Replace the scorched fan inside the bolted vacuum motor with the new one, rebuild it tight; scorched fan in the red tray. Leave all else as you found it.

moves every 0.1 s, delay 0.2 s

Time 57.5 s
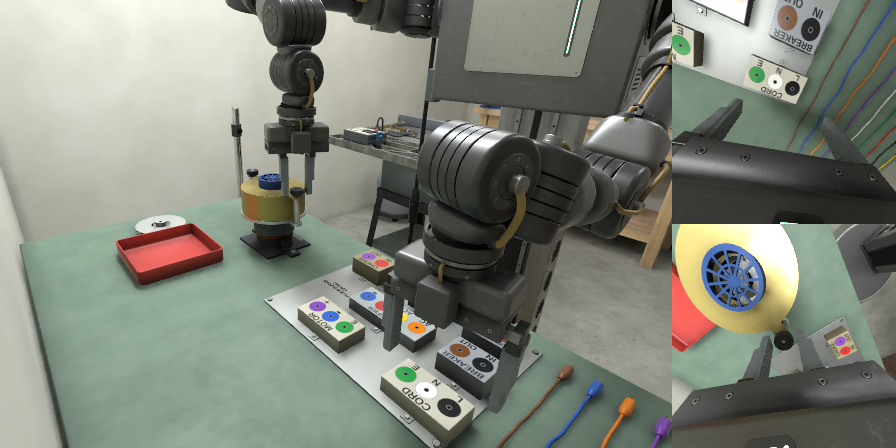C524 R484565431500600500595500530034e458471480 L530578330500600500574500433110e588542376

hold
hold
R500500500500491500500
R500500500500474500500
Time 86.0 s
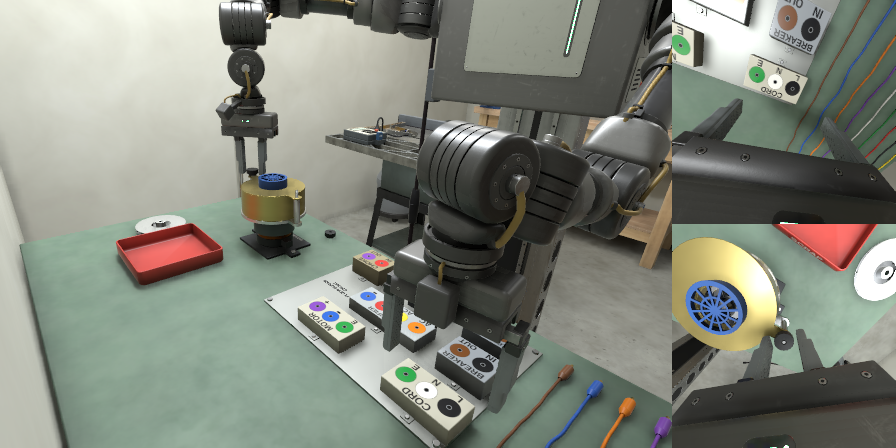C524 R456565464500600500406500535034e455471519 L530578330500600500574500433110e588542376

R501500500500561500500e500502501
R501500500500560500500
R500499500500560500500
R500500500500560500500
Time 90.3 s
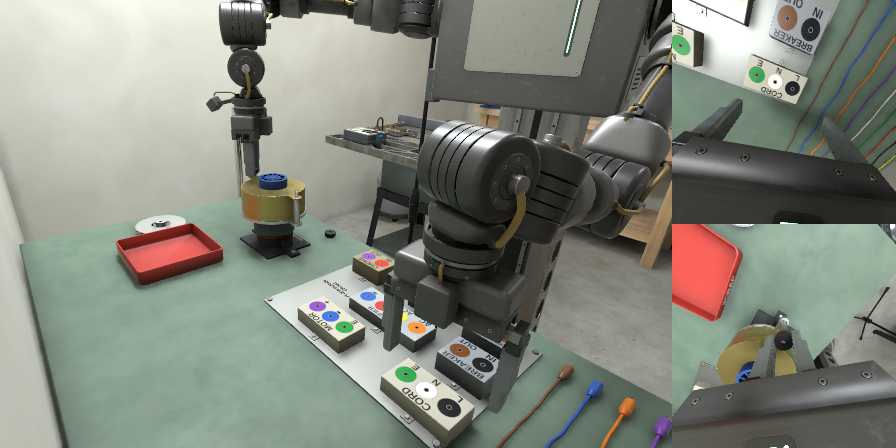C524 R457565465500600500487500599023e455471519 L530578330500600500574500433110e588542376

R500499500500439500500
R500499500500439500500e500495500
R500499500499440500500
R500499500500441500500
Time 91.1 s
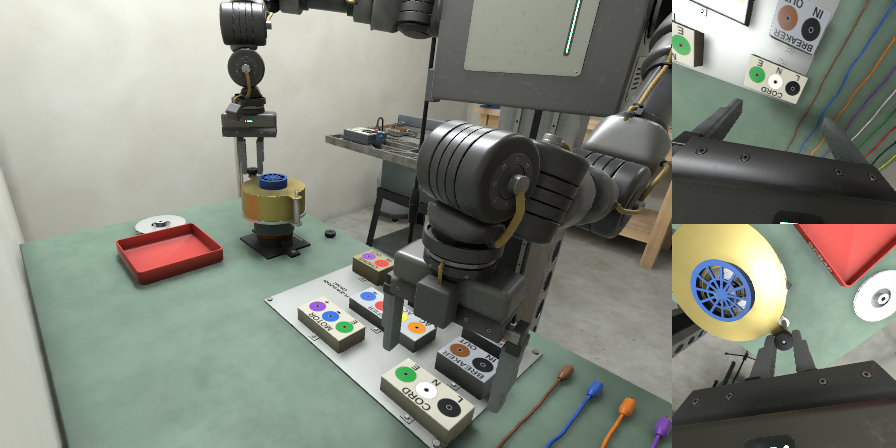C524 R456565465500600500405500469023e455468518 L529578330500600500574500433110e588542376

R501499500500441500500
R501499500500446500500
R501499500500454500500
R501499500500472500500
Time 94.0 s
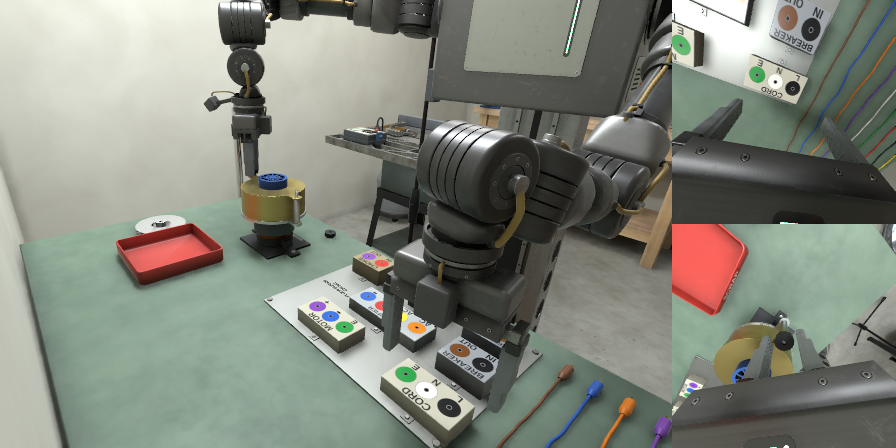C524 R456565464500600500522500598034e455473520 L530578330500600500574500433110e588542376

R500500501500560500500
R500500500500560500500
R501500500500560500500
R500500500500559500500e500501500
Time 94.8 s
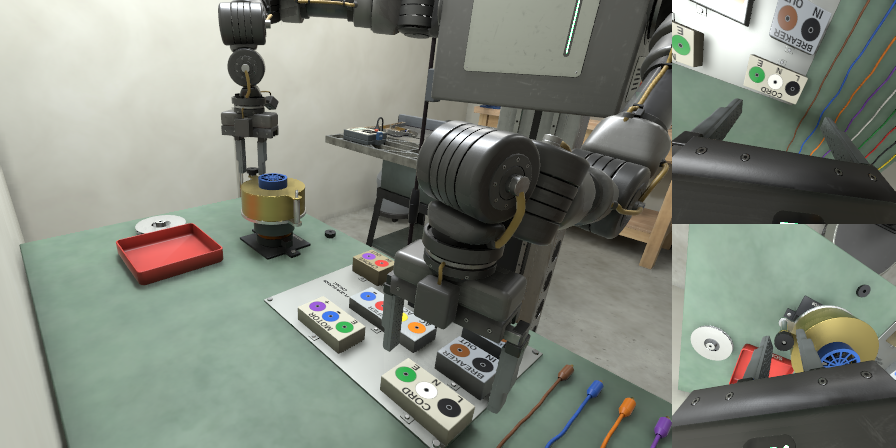C524 R456565464500600500592500460034e455474521 L530578330500600500574500433110e588542376

R501500500500537500500
R500500500500518500500
R500500500
hold
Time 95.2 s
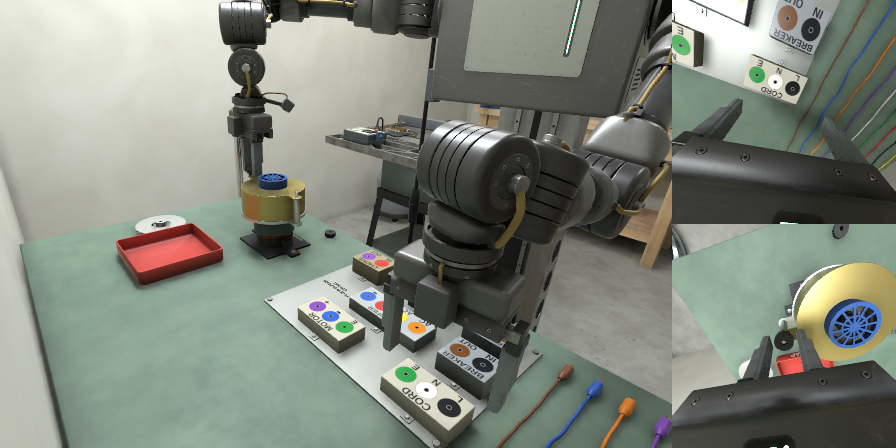C524 R457565464500600500558500419034e455474520 L530578330500600500574500433110e588542376

hold
R500499500500500500466
hold
hold
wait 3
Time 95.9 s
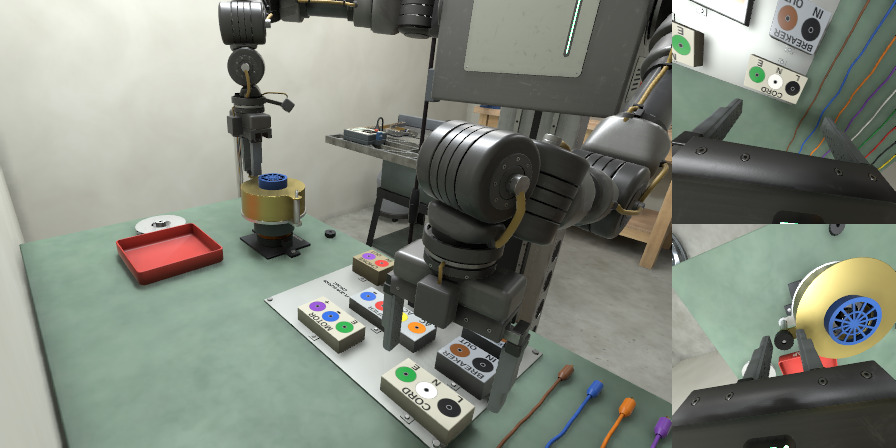C524 R456565464500600500558500418034e455474520 L530578330500600500574500433110e588542376

hold
hold
R501500500500490500500
R501500500500474500500
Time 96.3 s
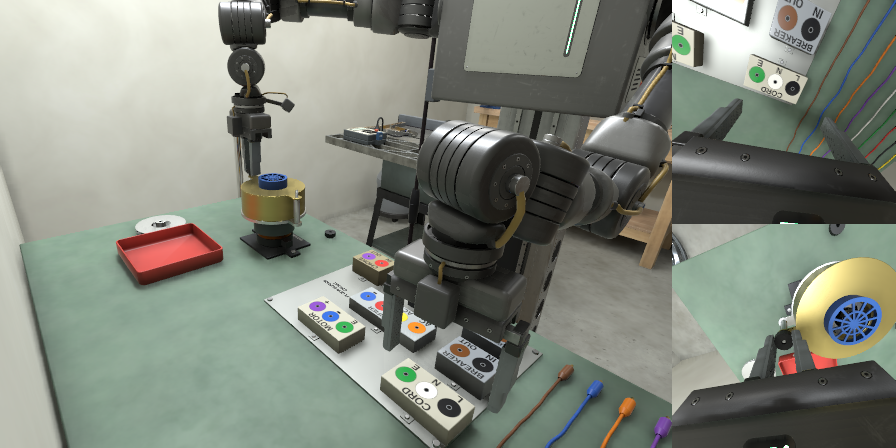C524 R456565464500600500558500418023e455474520 L530578330500600500574500433110e588542376

R501500500500459500500
R501500500500450500500
R500500500500445500500e500496499
R500500500500443500500
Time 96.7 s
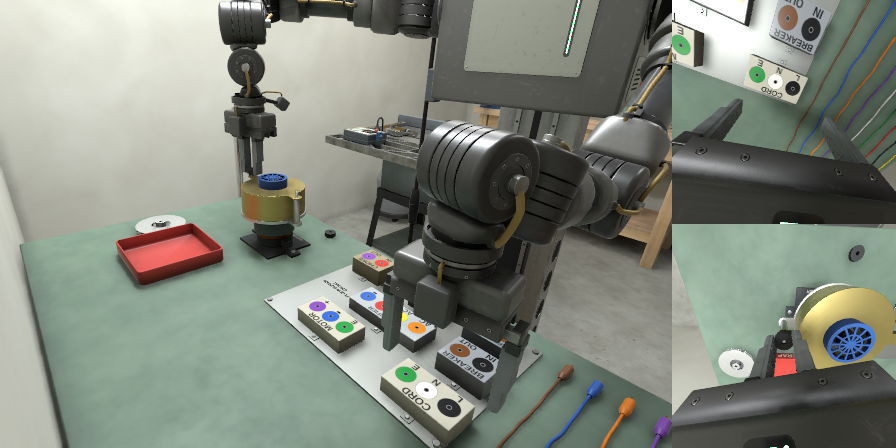C524 R456565464500600500591500459023e455474520 L529578330500600500574500433110e588542376

R500500500500443500500
R500500500500443500500e500496499
R500500500500444500500
R500500500500443500500
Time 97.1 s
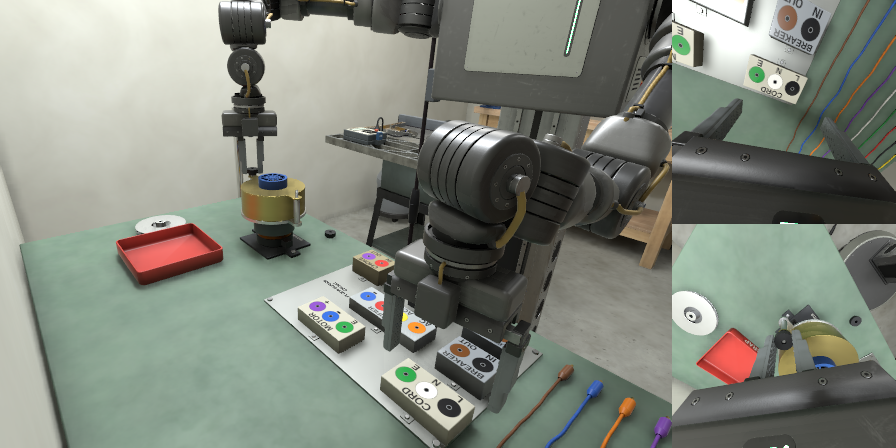C524 R457565464500600500592500539023e455472520 L530578330500600500574500433110e588542376

R500500500500444500500e500496499
R500500500500443500500
R500500500500444500500
R500500500500443500500
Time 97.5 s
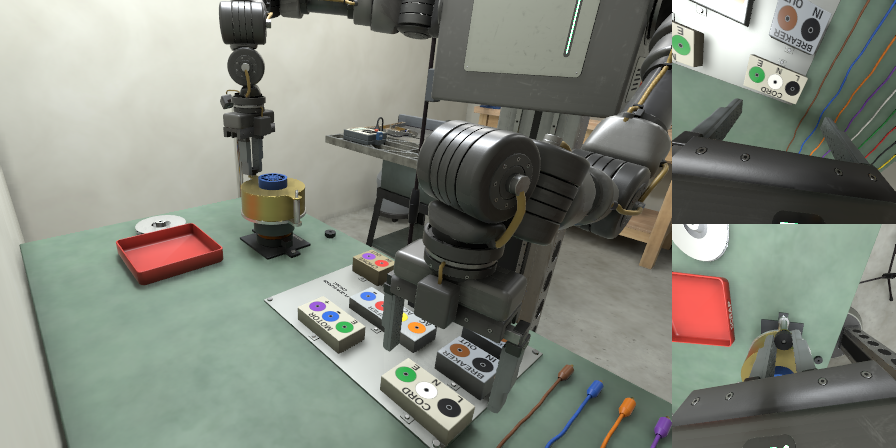C524 R457565464500600500533500594023e455470519 L530578330500600500574500433110e588542376

R500500500500443500500e500495498
R500500500500444500500
R500500500500443500500
R500500500500443500500e500496499
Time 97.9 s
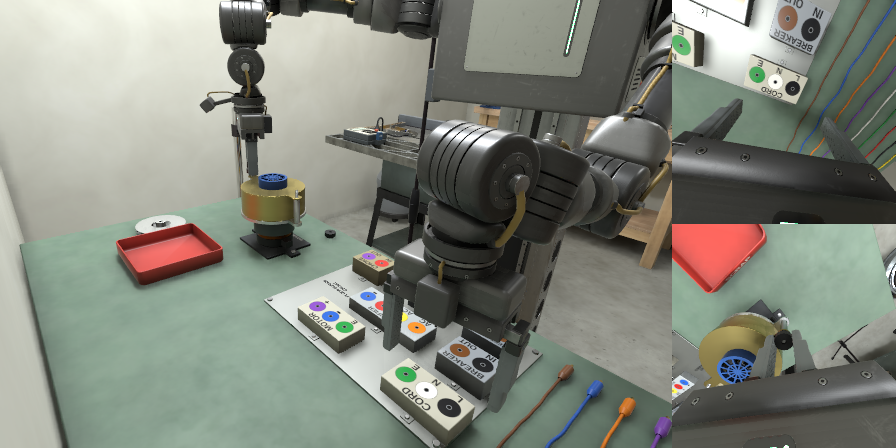C524 R457565465500600500453500588023e455469519 L530578330500600500574500433110e588542376

R500500500500443500500
R500500500500443500500
R500500500500443500500
R500500500500444500500
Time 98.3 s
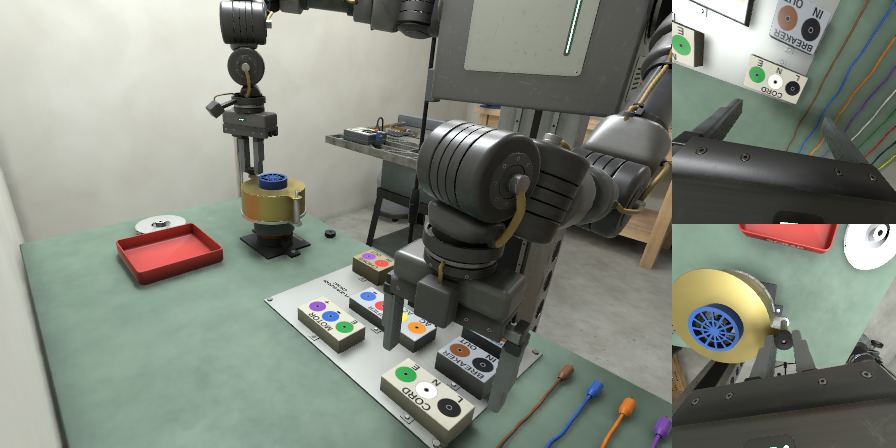C524 R457565465500600500403500524023e455468518 L530578330500600500574500433110e588542376

R500500500500443500500
R500500500500443500500
R500500500500446500500
R500500500500452500500
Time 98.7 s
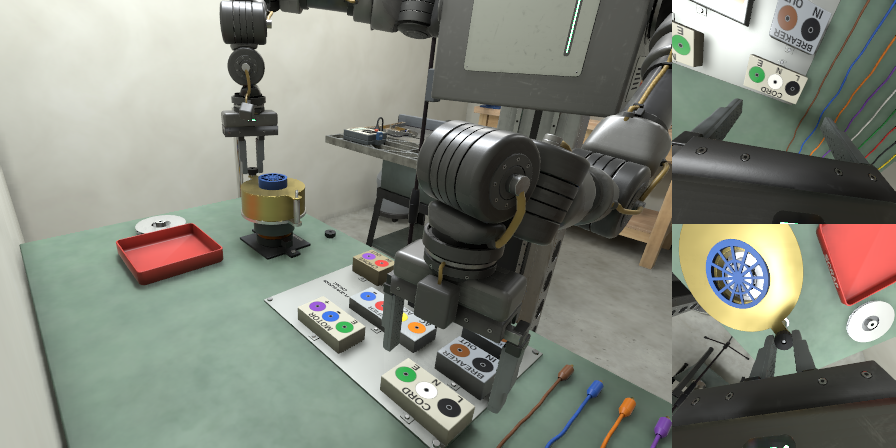C524 R456565464500600500416500445023e455468518 L530578330500600500574500433110e588542376

R501499500500465500500
R501498500500483500500
R500498500
hold
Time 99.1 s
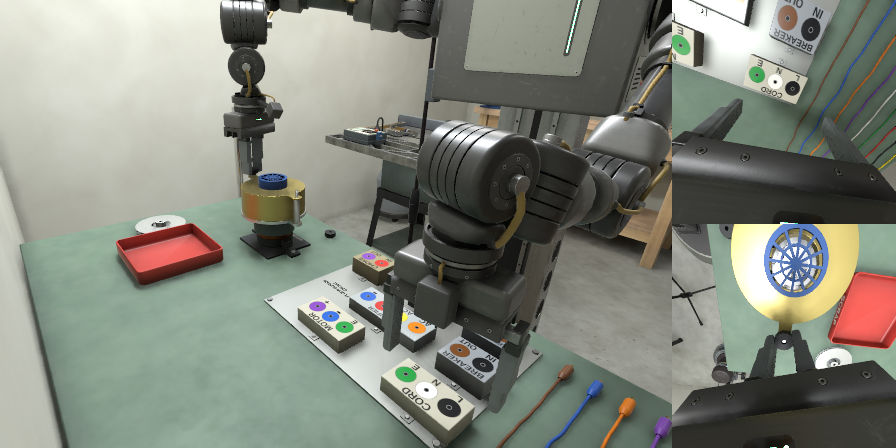C524 R457565465500600500454500411023e455467518 L529578330500600500574500433110e588542376

hold
hold
R500495500
R500490500500501500500
R496487501500505500500
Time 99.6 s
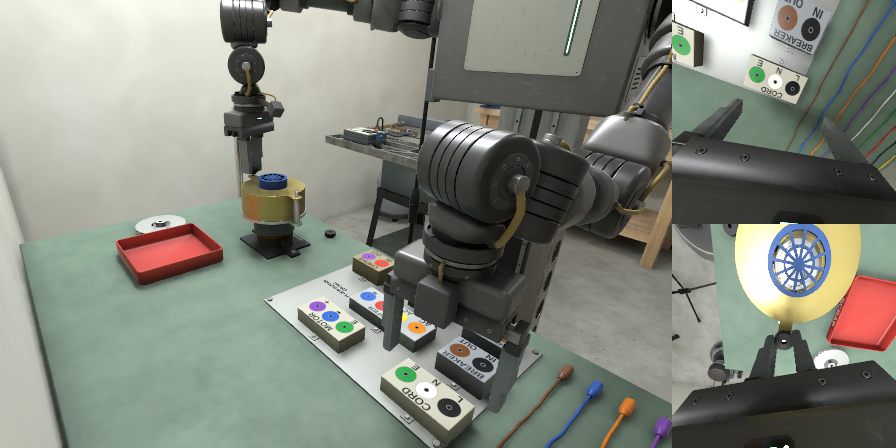C524 R456564465500600500454500411023e456467518 L529578330500600500574500433110e588542376

R489488502500511500500
R477501503500526500500
R466517505500541500500
R461530506500551500500
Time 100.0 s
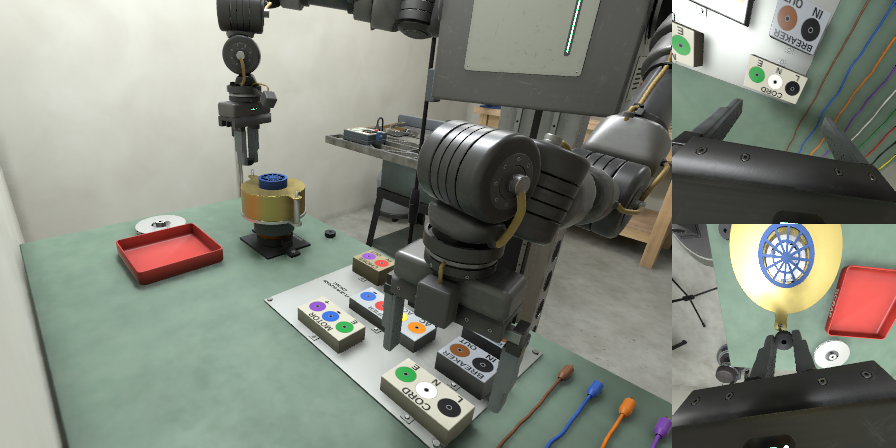C524 R452560465500600500437500422023e456466520 L530578330500600500574500433110e588542376

R461535506500556500500e497519492
R465538506500557501500e497520489
R469540505500556501500
R473544504500557501500
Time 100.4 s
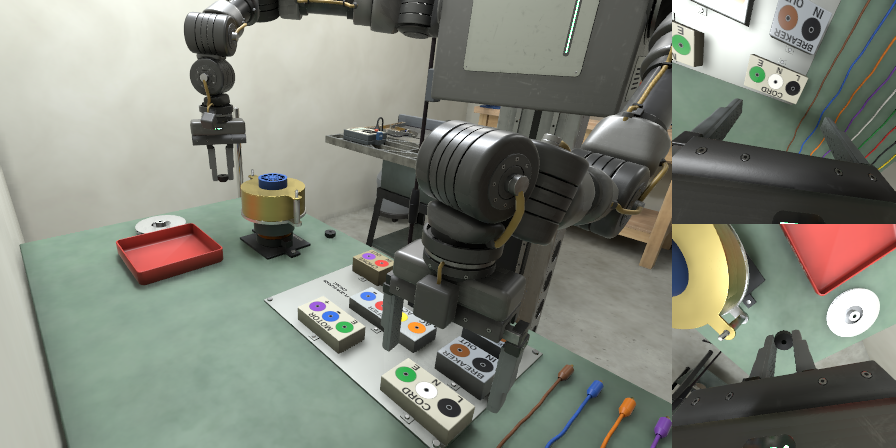C524 R436574467501600500401501489023e455474516 L529578330500600500574500433110e588542376

R477545503500555501500
R484542503500546501500
R491535501500533501500
R496523500500519501500
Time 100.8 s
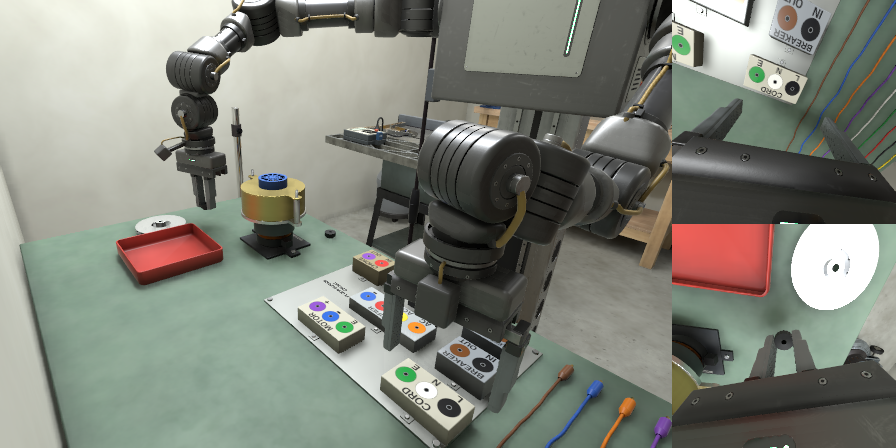C524 R426592469501600500421501561023e454488510 L529578330500600500574500433110e588542376

R500513500
R501505500
hold
R500502500500500500500
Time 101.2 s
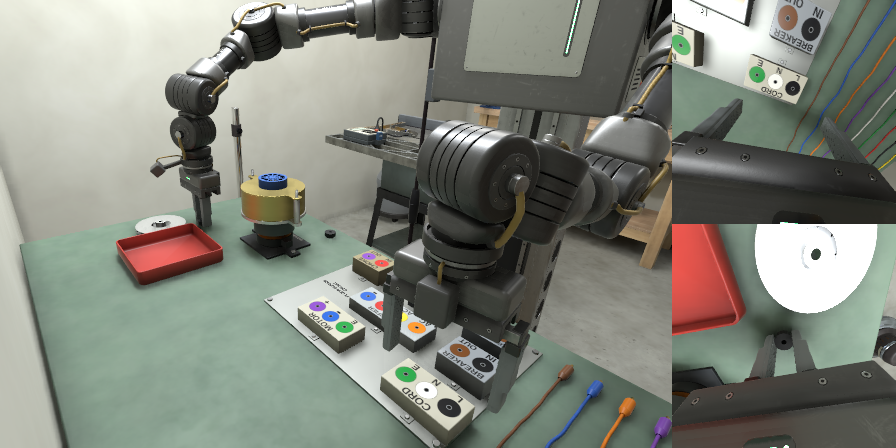C524 R425599469500600500432500574023e455493508 L530578330500600500574500433110e588542376

hold
R500502500500500500540
R500502500500500500540
R500502500500500500540
R500500500500500500539
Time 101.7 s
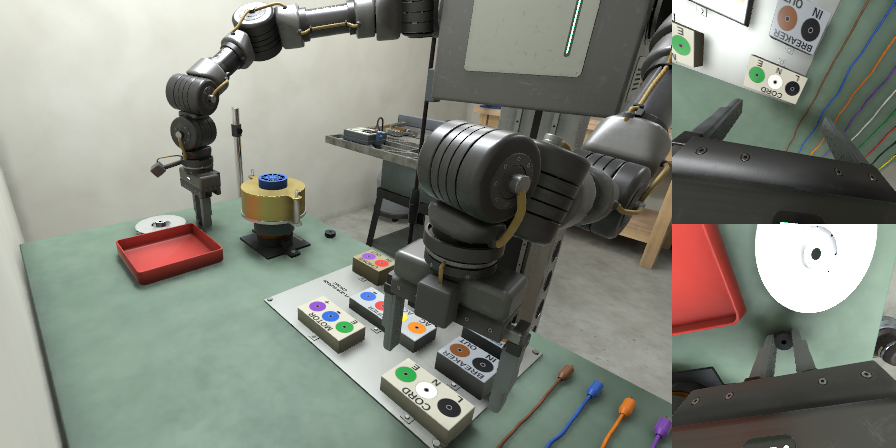C524 R425599469500600500433500574030e455493508 L530578330500600500574500433110e588542376

hold
hold
hold
hold
